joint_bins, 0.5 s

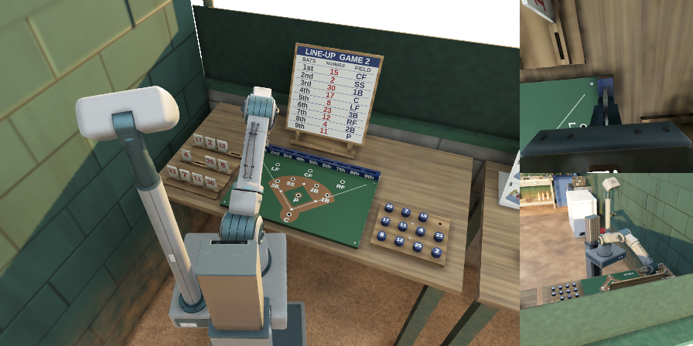R joints 10 55 13 70 -13 57 -64, 701 -33 876, 0 0 -100, 93 -37 0, 5. Torso joints 525. Base. Camera -600 -130 1990, 70 7 -71, 4 -100 -5

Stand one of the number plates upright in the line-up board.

128 127 128 129 128 128 128 74 128 128 128 128
